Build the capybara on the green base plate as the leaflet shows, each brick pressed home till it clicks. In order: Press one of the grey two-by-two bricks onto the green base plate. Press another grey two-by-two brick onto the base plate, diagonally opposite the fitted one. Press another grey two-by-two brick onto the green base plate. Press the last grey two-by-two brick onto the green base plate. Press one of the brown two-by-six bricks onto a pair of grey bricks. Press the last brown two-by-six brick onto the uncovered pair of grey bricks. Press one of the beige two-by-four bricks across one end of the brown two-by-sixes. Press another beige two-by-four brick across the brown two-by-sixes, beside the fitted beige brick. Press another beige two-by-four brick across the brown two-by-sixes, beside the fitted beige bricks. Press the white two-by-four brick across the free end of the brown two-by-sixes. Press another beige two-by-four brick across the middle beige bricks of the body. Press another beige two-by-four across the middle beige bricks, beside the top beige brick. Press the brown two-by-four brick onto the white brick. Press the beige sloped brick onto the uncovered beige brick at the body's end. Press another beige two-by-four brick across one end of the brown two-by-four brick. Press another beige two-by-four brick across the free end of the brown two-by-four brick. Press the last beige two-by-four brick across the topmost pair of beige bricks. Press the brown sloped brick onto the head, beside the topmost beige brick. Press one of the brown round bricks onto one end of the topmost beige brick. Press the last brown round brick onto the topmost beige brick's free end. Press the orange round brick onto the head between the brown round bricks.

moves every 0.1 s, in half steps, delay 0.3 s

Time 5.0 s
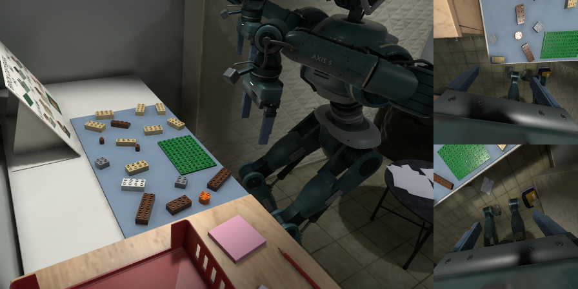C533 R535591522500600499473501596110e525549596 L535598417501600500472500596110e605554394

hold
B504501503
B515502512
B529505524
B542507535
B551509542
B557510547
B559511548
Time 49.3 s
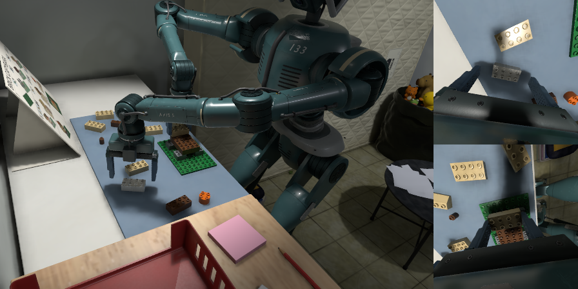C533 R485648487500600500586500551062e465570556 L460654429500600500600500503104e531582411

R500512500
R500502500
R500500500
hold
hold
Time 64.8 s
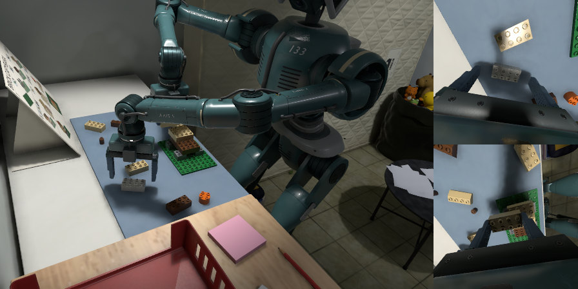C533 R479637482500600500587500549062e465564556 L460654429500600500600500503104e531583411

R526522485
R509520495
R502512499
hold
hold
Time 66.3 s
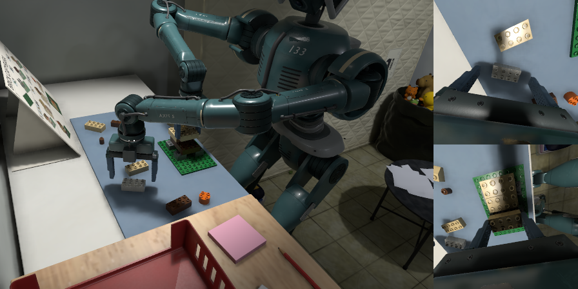C533 R494643474500600500586500552062e463567540 L460655429500600500600500503104e531584411

R500514500
R500514500
R500520500
R500524500
R500524500
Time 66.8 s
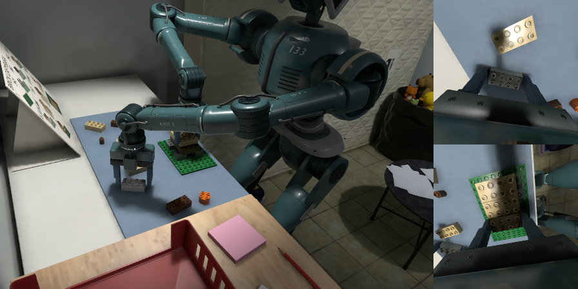C533 R493647475500600501586500552062e463570539 L460661429500600500600500503075e530587412

R500512500
R500504500
R500502500
hold
hold
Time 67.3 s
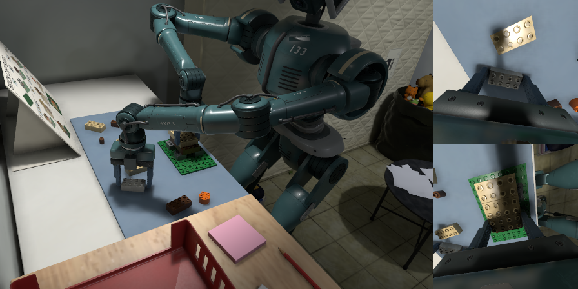C533 R493648475500600501586500552062e463570539 L460661429500600500600500503075e530587412

hold
R500502500502500499510 L500500500500500500460
L500502500500500500460
L500502500500500500460
L500500500500500500460
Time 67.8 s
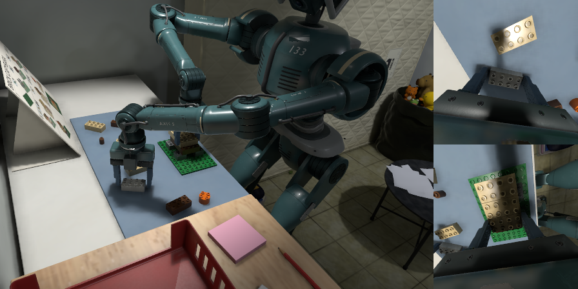C533 R493648475500600501586500552063e463570539 L460661429500600500600500503075e531587412

L500500500500500500490
L500500500500500500490
R500498500 L500498500500500500490
R500486500e500484503 L500486500500498500500
R498470501 L504472505500494500500
R492452516498502501500 L519458518500486500500
R484442535500504500500 L537450537500480500500e512460463
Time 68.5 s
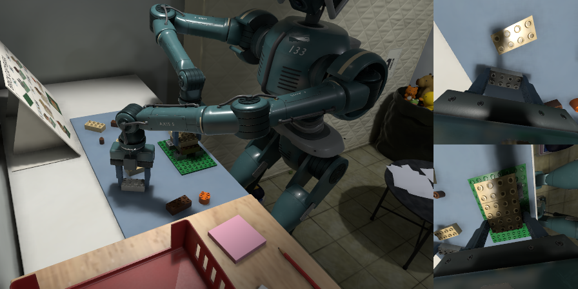C533 R493648475500600501586499552072e463570539 L460661429500600500600500503062e531587412

R471452561500506500500 L553450555500478500500e518452461
R461476584500508500500 L565460566500476497500e517462469
R457496595500508500500 L568468571500476497500e511470479
R457510597500508500500 L570474572500476497500e507474489
R456516596501508502500 L570474572502476499500
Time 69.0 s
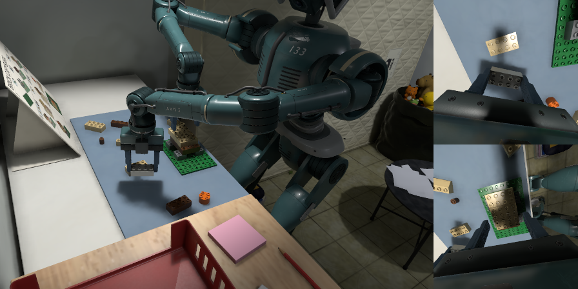C533 R490637482500600501587499549072e464564550 L467650436499600500599501517062e533578405

R457522595501508502500 L572478573502478499500
R458522592500508500500e558522597 L568480571500478500500
R457526595502508499500e562520586 L566486568499476498500
R456526593502508499500 L550498555500480497500
R456528593500508500500 L533510535502486499500
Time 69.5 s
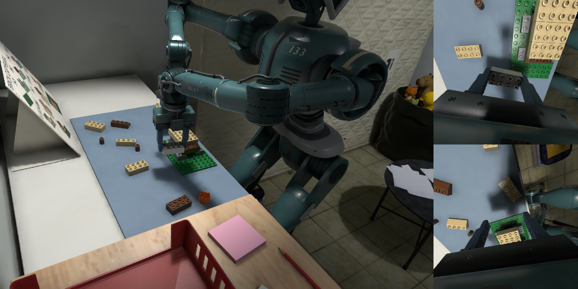C533 R478639508500600500591500542072e475569581 L486642456500600500593500538062e535571402

R456528593501508502500 L516514518500492500500
R461528589501508502500 L506514508500496500500
R466530573500508500500
R475530553500506500500
R487522528
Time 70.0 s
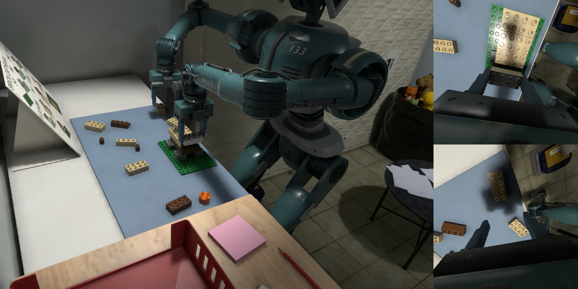C533 R466646533500600500593500536072e493575602 L497642468500600500586500552062e534570405

R496514508
hold
hold
hold
hold
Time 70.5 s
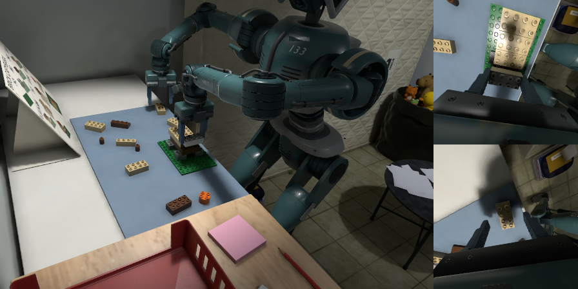C533 R461653545500600500595500532072e500577607 L497643468500600500585500552062e533570405

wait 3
R500516500500500500471 L500512503501500502500
R500530500 L498524504
R500532500 L498526504
R500526500 L500518503
L501516502
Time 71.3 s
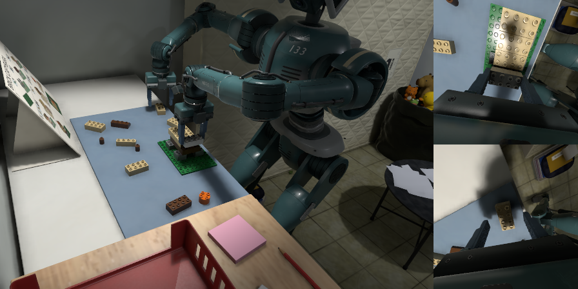C533 R461655545500600500595500532068e499577606 L497645468500600500585500552062e533571405

R500504500 L501514502
L500514500
R500502500 L500520500
L500522500
L500522500
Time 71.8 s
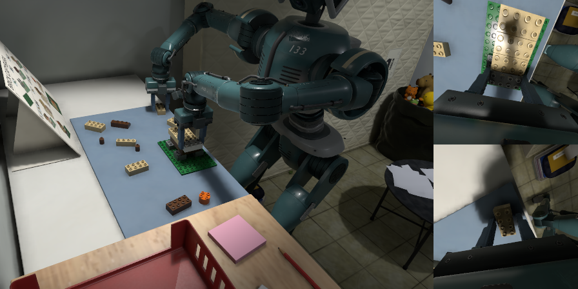C533 R461659545500600500595500532043e497577605 L497649469500600501585500552062e533574405

L500514500
L500504500e502494499
L500502500
hold
hold
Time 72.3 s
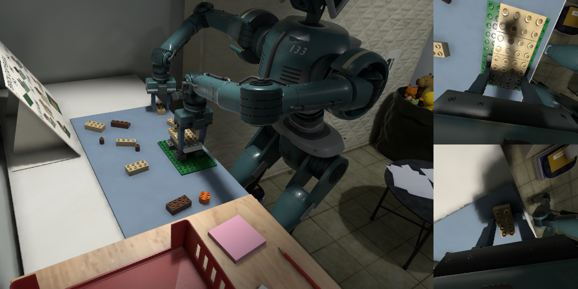C533 R461660545500600500595500532043e497577605 L497649469500600501585500552062e533574406

R500500500500500500460 L500502500502500499513
R500500500500500500460
R500500500500500500460
R500500500500500500466
hold
hold
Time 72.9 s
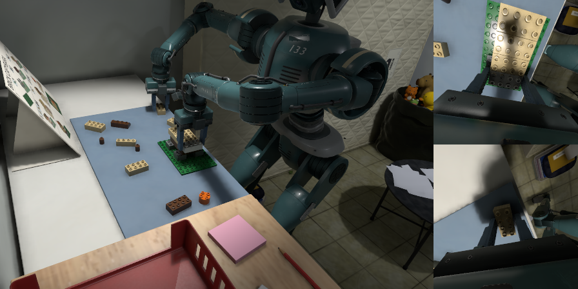C533 R461660545500600500595500532038e497577605 L497649469500600501585500552068e533574406

R500492500 L500492500
R499480498 L500480500
R505464486500496500500 L499464488
R514450463502494499500 L498450468500498500500
R525446437502492499500 L496456440500494500500
R534450410500490500500 L493480414500492500500
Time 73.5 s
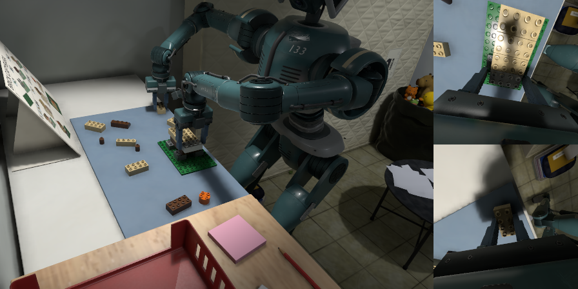C533 R461658545500600500595500532030e498577605 L497648469500600501585499552075e533573405

R541458394500492500500e431474438 L493504397500490500500e547496440
R543462390500492500500e420466421 L492516392500490500500e550500443
R542464388500492500500 L492522392497490500500
R544470387499492498500 L493528397497492500500
R545474389499492498500 L493532397500492500500
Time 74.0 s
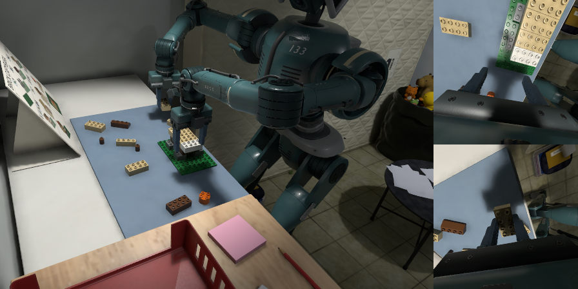C533 R468645526500600501592500538030e487573597 L496640451500600501582499557075e542569393

R544474387497490500500e448470378 L491532395500490500500
R543478390498490501500e458472378 L492532409500490500500
R539484401500492500500e471480385 L495532432500494500500
R532496421499492498500e484490408 L496530460498496501500
R521504443499494498500 L496520482
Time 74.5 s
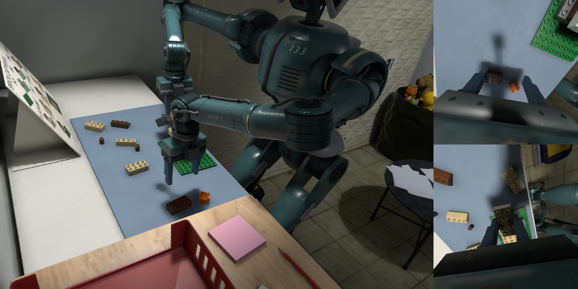C533 R480636496500600501589500546030e469565568 L494648423500600501577499564075e554572381

R511510466497496500500 L499510498
R506514485
R502512496
hold
hold
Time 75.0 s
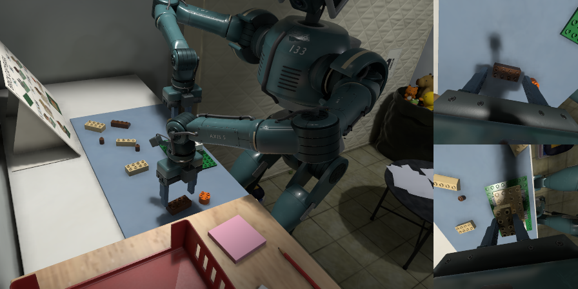C533 R488635477500600501586499551030e464562546 L493654412500600500575500567075e556576379

hold
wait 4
R500512500
R502524499
R502526499503500500500
R500520497
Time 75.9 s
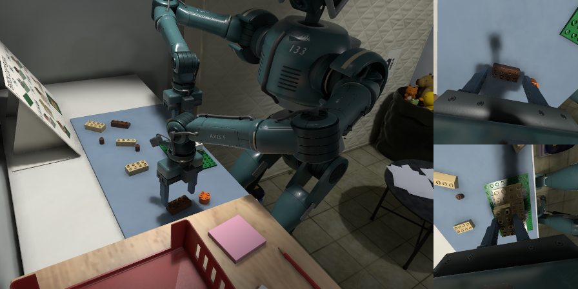C533 R488637476500600500586500551030e464563545 L493654413500600500575500567075e556576379

R500516497
R502514499
R500514500
R501520502
R501524502
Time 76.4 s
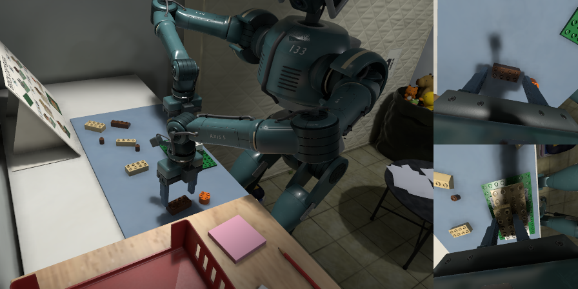C533 R488642476500600501586499551030e463566543 L493654413500600500575500567075e556576379

R501524502 L499502498
R501512502
R501504502
R501500502
hold
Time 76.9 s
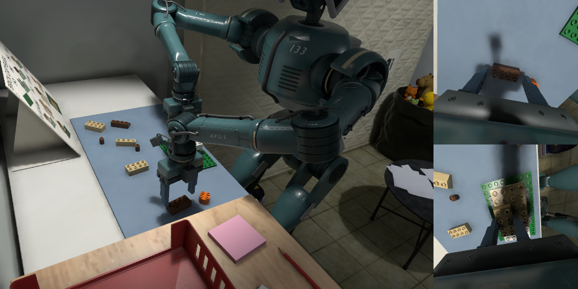C533 R488643476499600501586500551030e463567543 L493654413499600500575500567075e556576379

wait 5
R501500502
hold
hold
R501500502499500498540
R501500502499500498540
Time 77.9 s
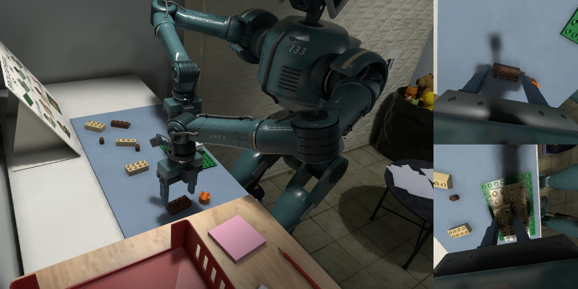C533 R488643476500600501586500551030e463567543 L493654413500600500575500567075e556576379

R500500500502500499540
R500500500502500499532
R500500500500500500500
hold
hold
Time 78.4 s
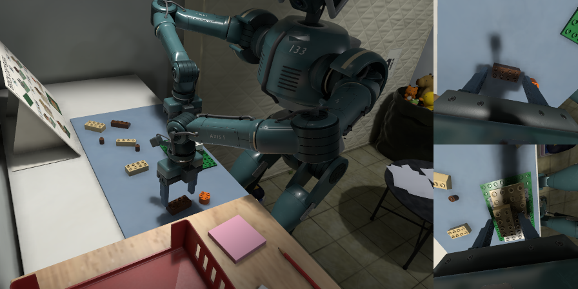C533 R488643476500600501586499551057e463567543 L493654413500600500575500567075e556576379

hold
R500498500
R500486500
R498474504500502500500
R494466525500518500500
R489466554500538500500
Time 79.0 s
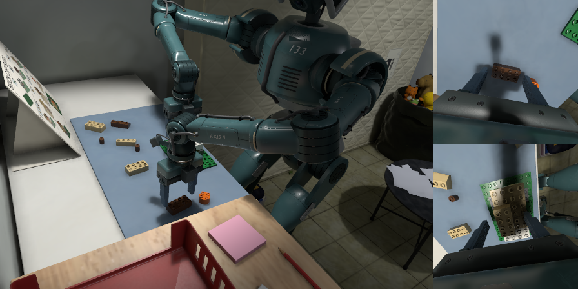C533 R488643476500600501586499551076e463567543 L493654413500600500575500567075e556576379

R485484581500556500500e516490592
R481506599500570500500e525502610
R480520604501576502500
R479528603501576502500
R481538602500576500500
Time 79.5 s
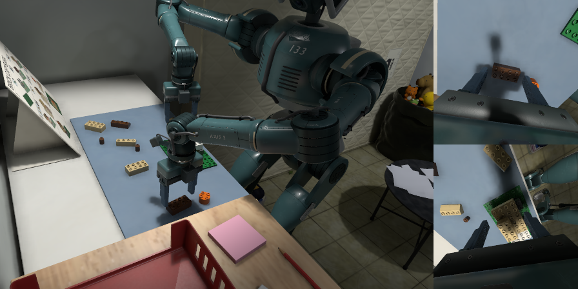C533 R486637489500600500598499521076e465563557 L493654413500600500575500567075e556576379

R482544593500574500500
R487550568501564502500
R494550538501548502500
R497536515501526502500
R498518504
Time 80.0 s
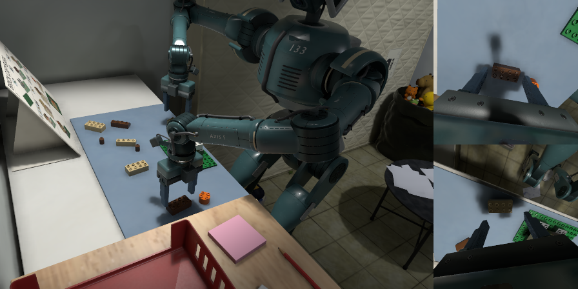C533 R480646516501600500588499453076e478571587 L493654413500600500575500567075e556576379

R500506500
R499502498500500500500
hold
hold
hold
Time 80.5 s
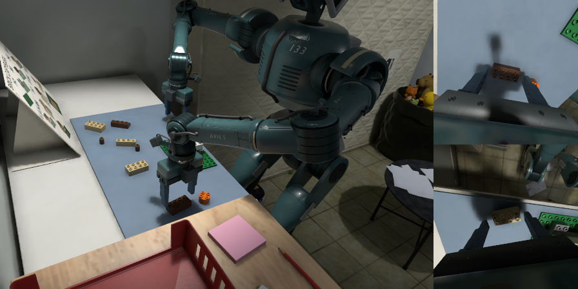C533 R480653519500600500579500439076e481574590 L493654413500600500575500567075e556576379

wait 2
R502514499
R503530498
R502532499
R500524500500498500500
R501514502
hold
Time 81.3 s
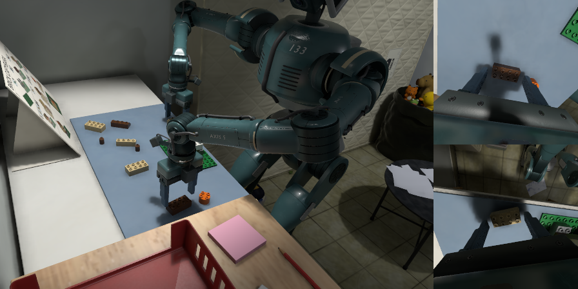C533 R480656519500600500579500439076e480575589 L493654413500600500575500567075e556576379

R500500500
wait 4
R499500498
hold
hold
hold
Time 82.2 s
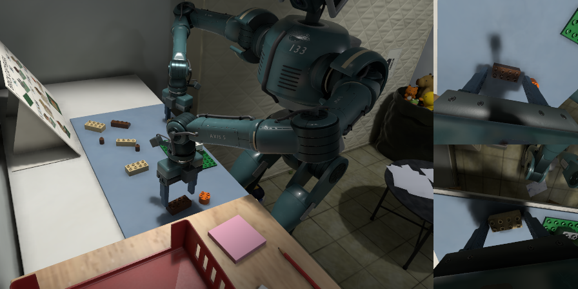C533 R480659519500600500579500439076e479576588 L493654413500600500575500567075e556576379

R500500500500500500460
R500500500500500500460
R500500500500500500460
R500500500500500500460
R500500500500500500490
R500500500500500500490
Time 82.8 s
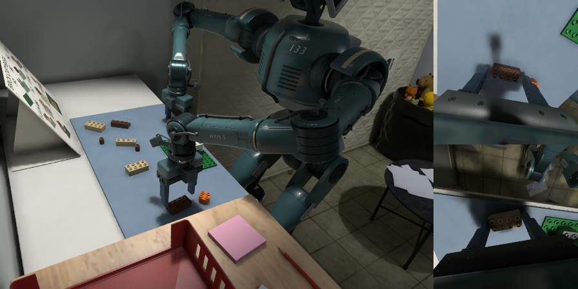C533 R480659518500600500579500439064e479576588 L493654413500600500575500567075e556576379

R500492500500502500490
R500480500500504500500
R502458496500508500500
R505436486500514500500e501478502 Le499500498
R514424463500520500500e483470475
R527424433500522500500e460466440
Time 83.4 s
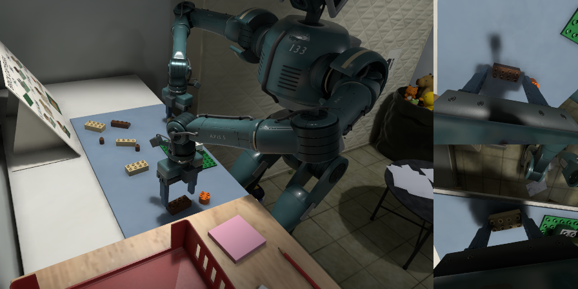C533 R480657519500600500579500438062e480575589 L493654413500600500575500567075e556576379

R536436410502520499500e443462405
R542452398500520500500e443462382
R543468395500520500500e451470376
R540480402500520500500e466476379
R534492420499520498500
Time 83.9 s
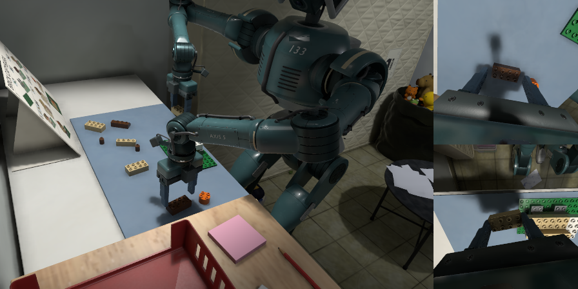C533 R485639505500600500567500426062e473567578 L493654413500600500575500567075e556576379

R522504444497516500500
R512512467497510500500
R505516486
R500512497
hold
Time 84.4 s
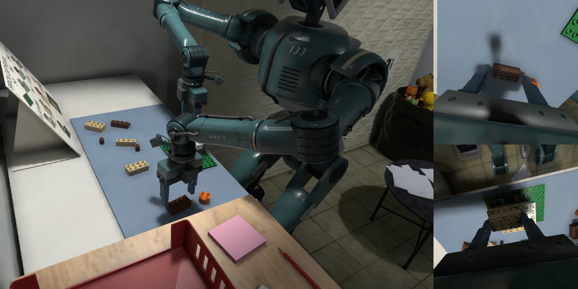C533 R495634482501600501553500415062e464562549 L493654413500600500575500567075e556576379

hold
R500500500
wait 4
R499512498502500499500 L500514500
R499524496 L501530502502500499500
R499524496 L501534502
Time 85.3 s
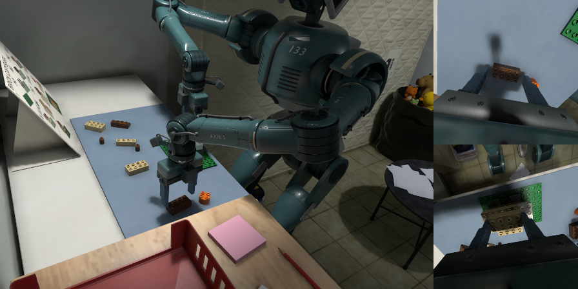C533 R495637481501600500552500414062e464563547 L493654413500600500575500567075e556576379

R499518498 L499524498
R500514500 L500514500
R500514500
R500516500
R500520500
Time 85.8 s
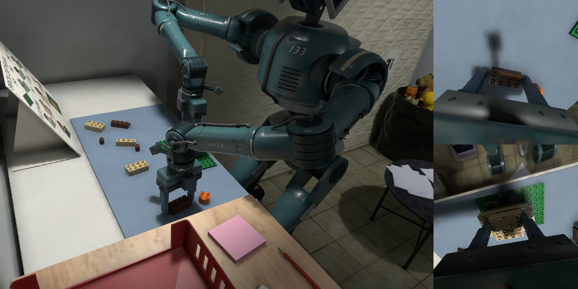C533 R495641480501600501552500414062e463566545 L493660413500600501575499567075e556579380

R500524500
R500522500
R500512500
R500502500
R500500500
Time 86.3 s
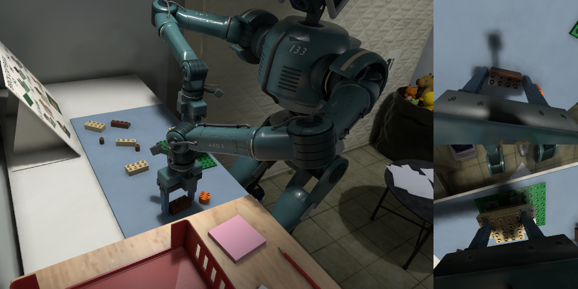C533 R495643480501600500552500414062e463567545 L493661413500600501575499567075e556580380

hold
hold
hold
R500500500502500499513 L499500498500500500460
L499500498500500500460
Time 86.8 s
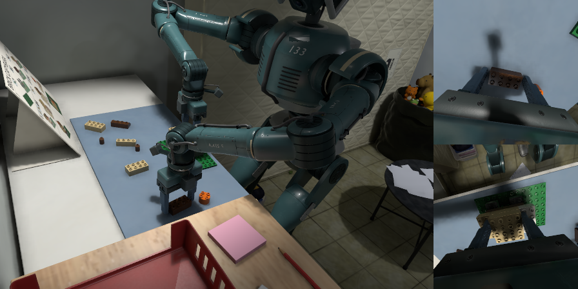C533 R495643480501600500552500414062e463567545 L493661413500600501575499567075e556580380

L500500500500500500460
R500500500500500500500 L501500502500500500460
L500500500500500500490
L500500500500500500490
L500500500500500500490
hold
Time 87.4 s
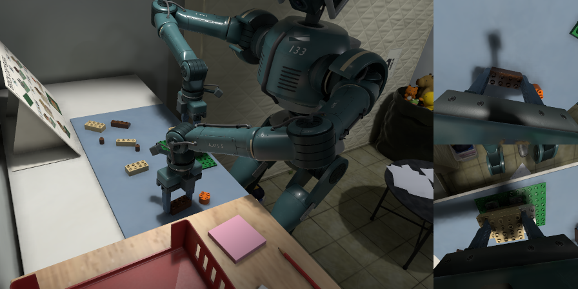C533 R495643480501600501552500414062e463567545 L493661413500600501575499567063e556580380

R500498500 L500498500
R500488500 L500488500
R497472500500498500500 L499472506e496478501
R480456500500486500500e504474518 L501454524500504500500
R456448502500472500500e505470529 L503442546499508498500
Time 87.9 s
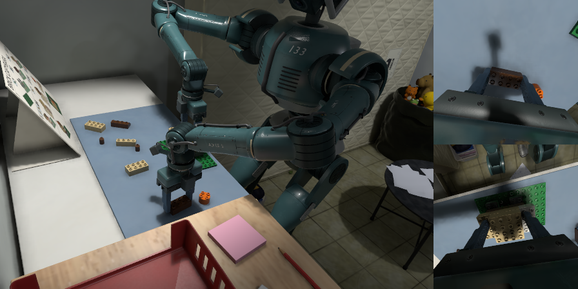C533 R495643480501600501552500414075e463567545 L493660413500600501575499567062e556580380

R424464501500458500500e504486535 L506442572499508498500
R400490502502448499500e503504530 L508450595500508500500
R390508502500442497500e503510526 L509456605500508500500
R390518502500440500500 L508460608502510499500
R391526504498440501500 L508464608502510499500
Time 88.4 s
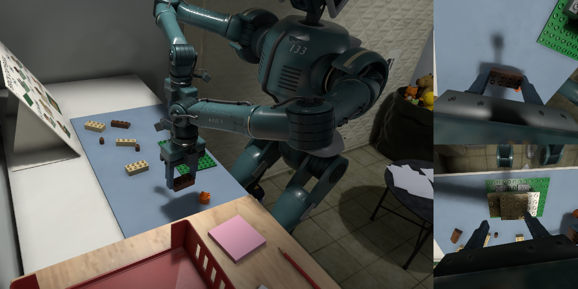C533 R483633480501600501571500429075e464562550 L494647425500600500578500563062e553571382

R393534503498440501500 L508468608500508500500
R399546501500440500500 L509474602500508500500
R410554499500442500500 L507482593500508500500
R439560500498450501500 L506496572502506499500
R467558500498462501500 L504506550502504499500
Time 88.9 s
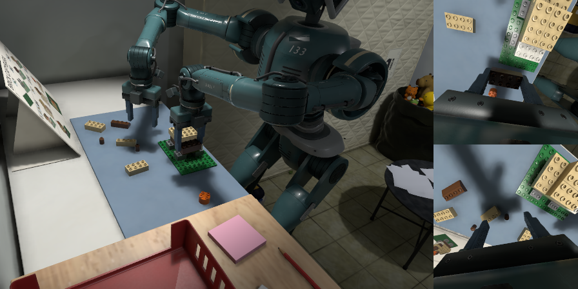C533 R453639481501600500597499476075e464567554 L496637454500600500583500556062e541566394

R490540500500478503500 L501512524501504502500
R499520498 L501512507
L500510500
hold
hold
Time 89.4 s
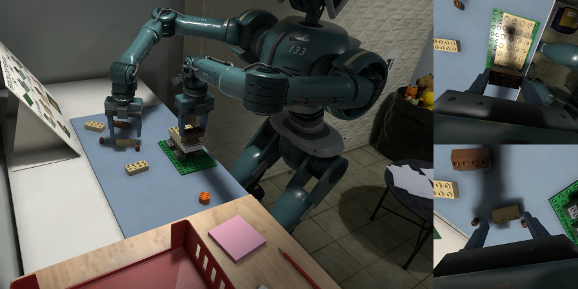C533 R442652481500600500599500510075e463575549 L497637468500600501585500552062e534567404

hold
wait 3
R500516500499500498500 L501512502
R500530497 L501522504
R502532499 L499524506
R502524499 L500518503
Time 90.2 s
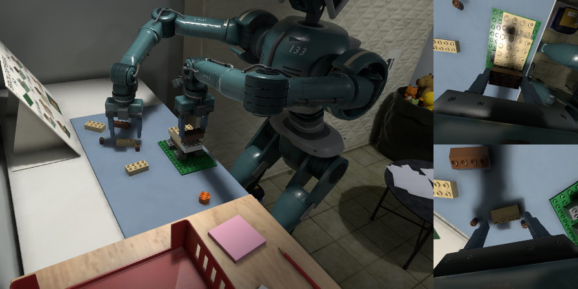C533 R442653481500600500600500510075e463575549 L497638468500600501585500552062e534568404

R500514500 L500514500
L500514500
L500516500
L500518500
L500522500
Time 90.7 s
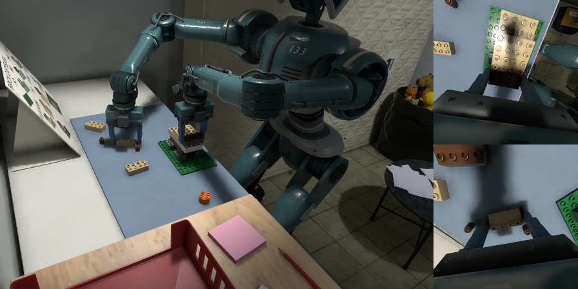C533 R442659480500600500600500510075e463578548 L497643469500600501585500552062e533571405

L500524500
L500512500e500498500
L500502500
L500500500
hold
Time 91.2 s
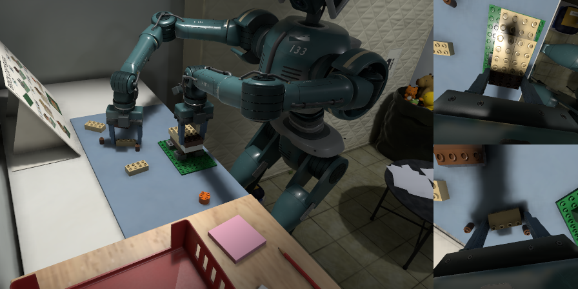C533 R442659481500600500600500510075e463578548 L497645469500600501585500552062e533572405

hold
R500500500500500500460 L500500500500500500513
R500500500500500500460
R500500500500500500460
R500500500500500500460
R500500500500500500490
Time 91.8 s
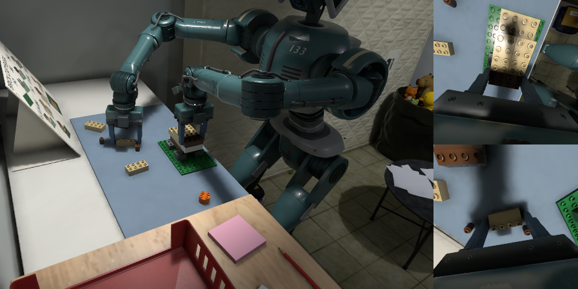C533 R442659481500600500600500510075e463578548 L497645469500600501585500552067e533570405

R500500500500500500490
R500500500500500500490 L500492500
L500480500
L492464493500498500500
L477448480
L458454462500496500500
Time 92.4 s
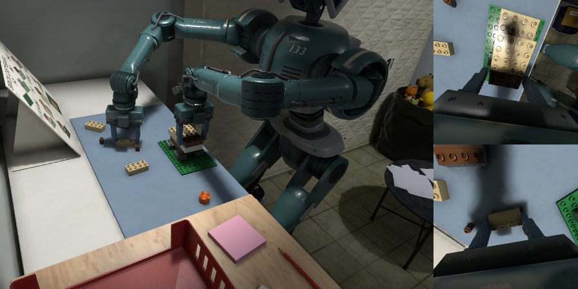C533 R442659481500600500600500510062e463578548 L497644469500600501585500552075e533570405

L440478446500496500500
L427502436500494500500e502506496
L423516434500494500500e498514501
R500492500500498500500 L424524435500494500500e492524509
R500480500500496500500 L425530434e490524516
